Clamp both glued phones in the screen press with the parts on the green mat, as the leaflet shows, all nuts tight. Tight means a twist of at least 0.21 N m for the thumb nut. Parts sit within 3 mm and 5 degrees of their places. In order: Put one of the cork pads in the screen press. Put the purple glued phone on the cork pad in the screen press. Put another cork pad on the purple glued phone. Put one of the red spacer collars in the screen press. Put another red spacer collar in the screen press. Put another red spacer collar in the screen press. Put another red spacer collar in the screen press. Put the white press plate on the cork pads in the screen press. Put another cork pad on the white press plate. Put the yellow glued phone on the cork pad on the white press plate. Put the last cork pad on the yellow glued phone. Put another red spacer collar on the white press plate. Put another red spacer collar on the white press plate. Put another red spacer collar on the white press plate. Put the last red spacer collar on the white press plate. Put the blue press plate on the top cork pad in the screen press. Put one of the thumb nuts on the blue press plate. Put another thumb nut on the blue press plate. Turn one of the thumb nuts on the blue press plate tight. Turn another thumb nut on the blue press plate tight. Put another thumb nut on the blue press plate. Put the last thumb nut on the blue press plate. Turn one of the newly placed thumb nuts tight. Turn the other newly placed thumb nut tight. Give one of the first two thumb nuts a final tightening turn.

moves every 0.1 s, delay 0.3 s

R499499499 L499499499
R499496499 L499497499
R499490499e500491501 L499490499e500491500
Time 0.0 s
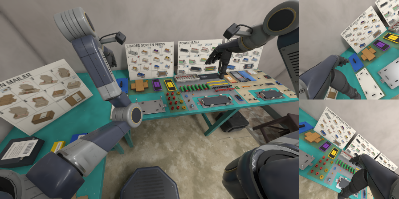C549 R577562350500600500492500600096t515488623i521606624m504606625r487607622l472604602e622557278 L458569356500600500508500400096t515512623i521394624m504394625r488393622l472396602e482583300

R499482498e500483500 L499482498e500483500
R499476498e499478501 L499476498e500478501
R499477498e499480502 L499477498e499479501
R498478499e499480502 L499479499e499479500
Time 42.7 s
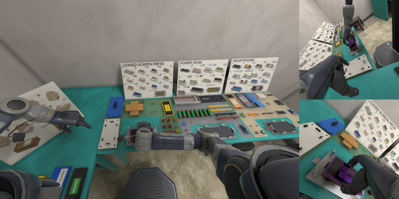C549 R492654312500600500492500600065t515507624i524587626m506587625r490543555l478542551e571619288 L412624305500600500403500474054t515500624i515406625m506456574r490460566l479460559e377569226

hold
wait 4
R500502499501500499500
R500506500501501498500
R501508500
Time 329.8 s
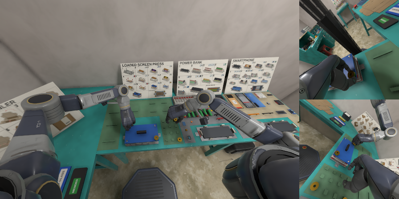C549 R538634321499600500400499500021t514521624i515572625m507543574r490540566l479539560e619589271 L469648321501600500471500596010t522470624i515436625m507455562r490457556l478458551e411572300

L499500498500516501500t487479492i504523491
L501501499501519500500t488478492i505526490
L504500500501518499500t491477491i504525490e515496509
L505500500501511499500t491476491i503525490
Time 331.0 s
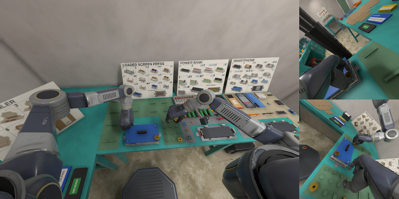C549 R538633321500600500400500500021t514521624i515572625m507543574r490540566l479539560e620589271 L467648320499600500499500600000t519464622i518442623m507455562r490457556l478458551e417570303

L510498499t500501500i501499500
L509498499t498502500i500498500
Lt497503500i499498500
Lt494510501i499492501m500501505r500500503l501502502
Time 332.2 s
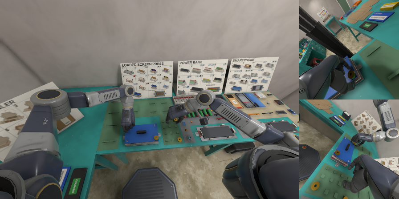C549 R538634320500600500400500502023t515520624i515573625m506543574r490540566l479539560e619589269 L469647320500600500499500600025t514480624i515423625m506456572r490459563l478461556e417570303

R513517484500517500500 Lr500501501
R512517484500517500500 Lr500501501l501500502
R512516484500517500500
R512515485500516500500
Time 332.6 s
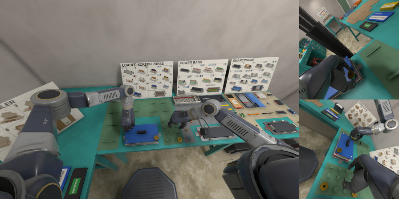C549 R543640315500600500403500522024t515519624i515574625m506543575r490540566l479539560e622591256 L468647320500600500499500600022t515479625i515427625m506457574r490459565l478461558e417570303

R510514487500514500500e499496472
R507510490500510500500e503490484
R505506493500507499500e503491491
R503504496500504499500e503493497
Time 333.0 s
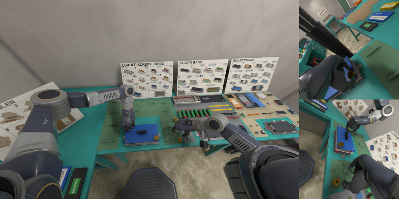C549 R548648308499600500412499547025t515519624i515574625m506543575r490540566l479539560e620595238 L468647320500600500499500600021t515479625i515427625m506457574r490460566l479461560e417570303

R501502497500502500500e504493501
hold
hold
hold
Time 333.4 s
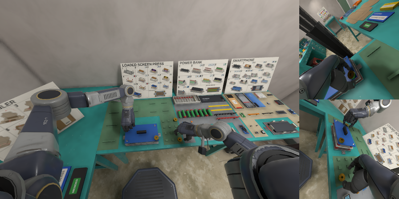C549 R551651305500600500418500557025t515519624i515574625m506543575r490540566l479539560e621591232 L468648321500600500499500600021t515479625i515427625m506457574r490460566l479461560e417570304

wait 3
R500500499
R501500499
R501499499
hold
hold
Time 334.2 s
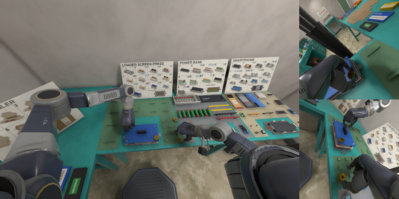C549 R551651305500600500418500557025t515519624i515574625m506543575r490540566l479539560e622589232 L468647320500600500499500600021t515479625i515427625m506457574r490460566l479461560e417570304

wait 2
R499501499
R499508498e502496506
R499515498e505491510
R499517498e506491513
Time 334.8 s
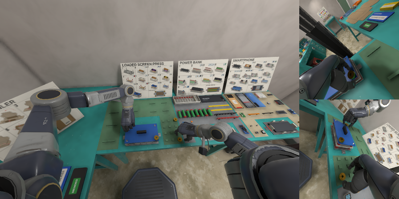C549 R552651305500600500418500557025t515519624i515574625m506543575r490540566l479539560e622589232 L468647320500600500499500600021t515479625i515427625m506457574r490460566l479461560e417570304

R500515499t500504500i500496500e505493513
R500511499t500508500i500492500e502497508
R499506499t500505500i500496500m500500499l500500499e500500504
R499503498t500501500i500498500m499500500l501500500
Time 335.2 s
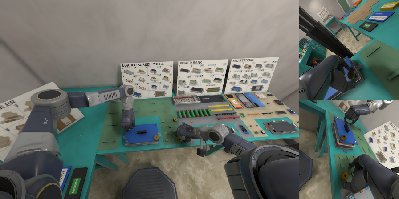C549 R551657305500600500418500557025t515519624i515574625m506544575r490540566l479539560e624587236 L468648321500600500499500600021t515479625i515427625m506457574r490460566l479461560e417570304

Rt500503500i500495500l501500500
Ri500495500
Rt500504500
Rt500501500
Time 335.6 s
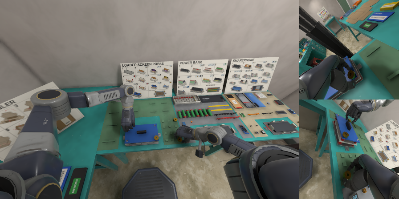C549 R551661305500600500418500557016t515525624i515569625m506543574r490540566l479539559e624586238 L468648320500600500499500600021t515479625i515427625m506457574r490460566l479461560e417570303

Rt500505499i500494499m501500499r500500499l500500499
R499498500t500509497i501490497m501500497r500500497l500500497 L499498499
R496490499500499500500t501511497i502489497 L498488499
R490480498500498500500t501512497i502488496m500500497r500500497l501500497 L497478498500498500500
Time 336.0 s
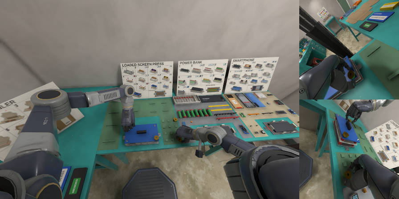C549 R551661305500600500418500557013t515526624i515566626m506543574r490540566l479539559e624586238 L468648320500600500499500600021t515479625i515428625m506457574r490460566l479461560e417570304

R479474497500496500500i501489497m500500497r500500497l501500498 L492477496500492500500
R467471497500493500500i501489497m500500497l500500498 L486480495500487500500e480488490
R460469496500491499500m500500497r500500497l500500498 L481486495500484500500
R459469496500491499500 L479492494500482500500
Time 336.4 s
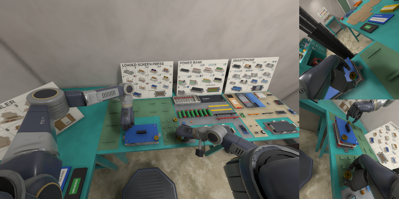C549 R549656304499600500417500556011t515527624i516564625m507543571r490540563l479539557e625585238 L468643320500600500497500600021t515479625i515428625m506457574r490460566l479461560e415568303

R463475496500492500500m500500497r500501497l500501498 L478495493500481500500
R468482496500494501500 L479494493500481500500e474496478
R477490497500495500500m500500497l500501498 L479494493500481500500e475496476
R483496497501496500500 L479494493500481500500e477497476
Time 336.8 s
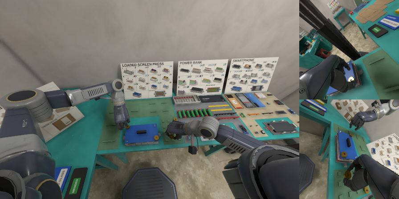C549 R534643304500600500411500546011t515528624i515564625m507544568r490540559l479539554e623589253 L461636318500600500474500597021t515479625i515428625m506457574r490460566l479461560e404565296

R478499497501495501500m500501498r499501499l500501499 L479494493500481500500e478498474
R469499497500493500500 L479494493500481500500e480497474
R458500497500491500500 L479495494500481499500e481497472
R451500496500490500500m500501499r500502499l500501499 L479495494500481500500e483497472
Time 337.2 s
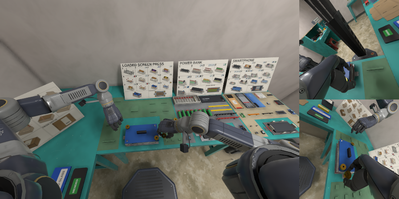C549 R523638303500600500408500539011t515528624i515564625m507544564r490541557l479541552e619592265 L451634316500600500447500585021t515479625i515428625m506457574r490460566l479461560e393563285

R448499495500489500500 L479494494500481500500e485497472
R448500494500489501500 L479494493500481500500e486496471
R448500494501489501500 L480494493500481500500e487495470
R449499495501489501500 L480494493500481500500e489496470
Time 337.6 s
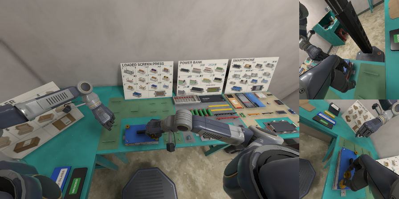C549 R505638302500600500403500526012t515528624i515564625m507545563r490542557l478542551e606598284 L442632313500600500424500566021t515479625i515428625m506457574r490460566l479461560e384561272

R454500496500490501500 L480494493500481500500e491498471
R462503497500492501500 L480494494500481500500e493496470
R476509498501495501500 L481494494500482500500e494497471
R489514499501497501500 L481494493500482500500e496496472
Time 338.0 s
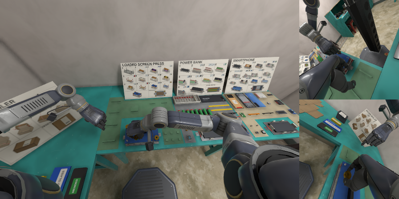C549 R482638300500600500400500509012t515528624i515564625m507545563r490543556l478542551e585600301 L433629311500600500409500541021t515479625i515428625m506457574r490460566l479461560e379559258

R497512499 L481494493500481500500e497495471
R501507499 L481494493500481500500e498495470
L481494494501482500500e500495474
L482495494500483500500
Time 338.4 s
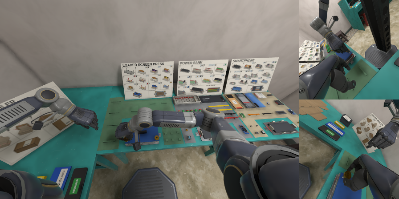C549 R470642299500600500400500500012t515528624i515564625m507545563r490543556l478542551e573601306 L424627308500600500401500513021t515479625i515428625m506457574r490460566l479461560e376557245

L486495495500486500500
L491496497500491501500
L495498498500495501500
L498499499500497500500
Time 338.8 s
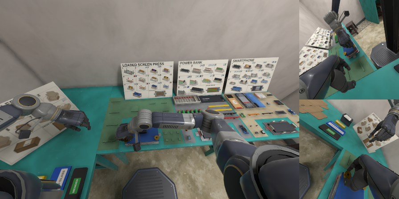C549 R470644299500600500400500500012t515528624i515564625m507545563r490543556l478542551e573602305 L415625306501600500401501485021t515479625i515428625m506457574r490460566l479461560e376555232

hold
hold
L501499498
hold
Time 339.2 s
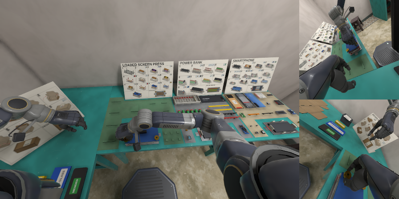C549 R470644299500600500400500500012t515528624i515564625m507545563r490543556l478542551e573602305 L412624305500600500403500475021t515479625i515428625m506457574r490460566l479461560e376555228

L501499499
hold
hold
R502499499
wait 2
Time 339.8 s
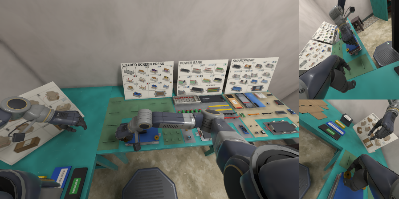C549 R470644299500600500400500500012t515528624i515564625m507545563r490543556l478542551e573602305 L412624305500600500403500474021t515479625i515428625m506457574r490460566l479461560e376555228

hold
R502502500
R502505501t501509498i501492498
R502505500t500503499i500497499
R501503499t500499500i500501500
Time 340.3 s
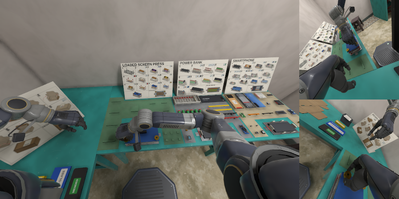C549 R470644299500600500400500500012t515528624i515564625m507545563r490543556l478542551e574602305 L412624305500600500403500474021t515479625i515428625m506457574r490460566l479461560e376555228

R501501499t500498500i500502500
Rt500496500i500503500
Rt500495500i500504500
Ri500505500m500499505r500498503l500498503
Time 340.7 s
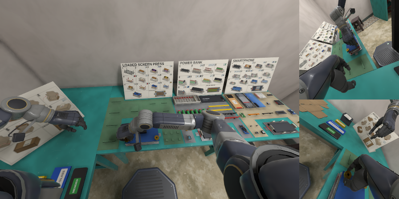C549 R470646299500600500400500500014t515527624i515566625m507545563r490543556l478542551e574602304 L412624305500600500403500474021t515479625i515428625m506457574r490460566l479461560e376555228

Ri500504500m500498507r500498506l500499503
Rm500498507r500499504l501498506
Rm499500506r500500503l501499503
Rm499500505r500500502
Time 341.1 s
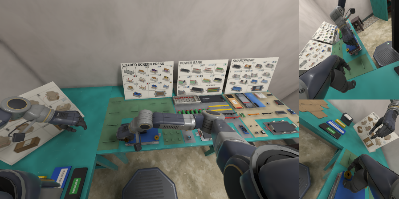C549 R470646299500600500400500500021t515522624i515571625m507545565r490542558l478541552e574602304 L412624305500600500403500474021t515479625i515428625m506457574r490460566l479461560e376555228

Rm500500502l500500502
Rm500500502r500500502
Rr500500502
Rr500500502l500500502
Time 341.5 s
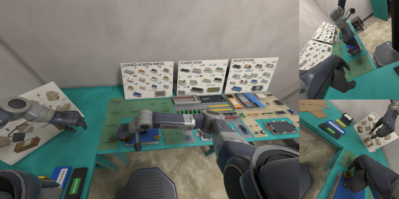C549 R470646299500600500400500500021t515521624i515572625m506543573r490541562l478540556e574602304 L412624305500600500403500474021t515479625i515428625m506457574r490460566l479461560e376555228

R501498499r500500502
R503489500
R507481502t500498500i500502500r500499501l501499501
R517481507500498500500
R527485512500497500500
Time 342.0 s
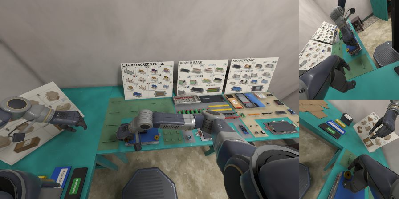C549 R471646299500600500400500500022t515521624i515573625m506543574r490541565l478540559e574602304 L412624305500600500403500474021t515479625i515428625m506457574r490460566l479461560e376555228

R537492519500497500500e534490492
R544497522500496500500e539491486
R547500523500495500500e538493482
R547500523500496500500e534494480
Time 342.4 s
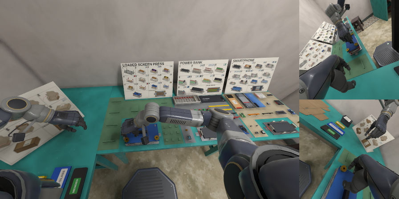C549 R479638304499600500400499497024t515520624i515574626m506543574r490540566l479539560e581599304 L412624305500600500403500474021t515479625i515428625m506457574r490460566l479461560e376555228

R547500524500496500500e529494480
R547500524500495499500e525494481
R547500523500495499500e520494483
R547501523500496499500e517495484
